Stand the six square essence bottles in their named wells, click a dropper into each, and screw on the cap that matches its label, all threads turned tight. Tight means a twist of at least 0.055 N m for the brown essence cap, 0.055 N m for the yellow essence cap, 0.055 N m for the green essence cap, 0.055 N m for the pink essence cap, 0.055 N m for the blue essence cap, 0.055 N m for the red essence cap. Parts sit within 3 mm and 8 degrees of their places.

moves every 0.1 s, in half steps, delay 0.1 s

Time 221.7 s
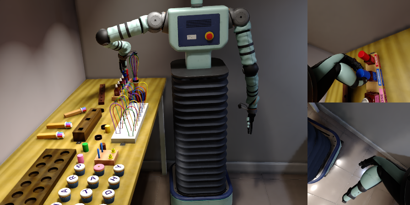C522 R640758745475570433528572564080t513490603i518589604m503590605e632647726 L437666808506599486540485410019t513477604i520446605m505446605e422587730

L504500501497592498500
L500500500498588499500
L499500502497586501500
L503498499496588502500
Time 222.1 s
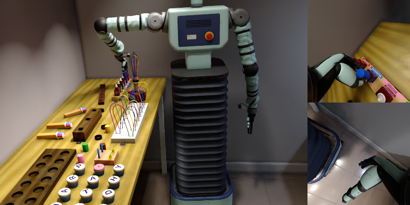C522 R640758745475570433528572564080t513490603i518589604m503590605e632647726 L438666808495598483472482406019t513477604i520446605m505446605e420573738

L504498498497594501500
L504498498497600501500
L504498498500600500500
L504500498500600500500
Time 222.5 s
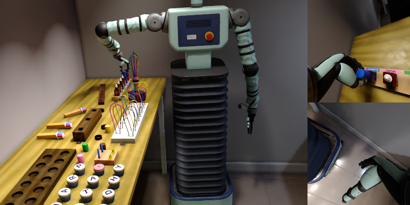C522 R640758745475570433528572564080t513490603i518589604m503590605e632647726 L437666808482598491413480455019t513478604i520446605m505446605e421585742

L502500497499600502500
L502498497499600502500
L501498498499600502500
L499500497499598502500
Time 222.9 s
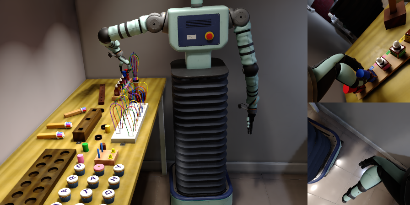C522 R640758745475570433528572564080t513490603i518589604m503590605e632647726 L438666808482598506406481528019t513478604i520446605m505446605e423592750

L499500497499598502500
L499498497501600503500
L498498499501600503500
L498500499501598503500
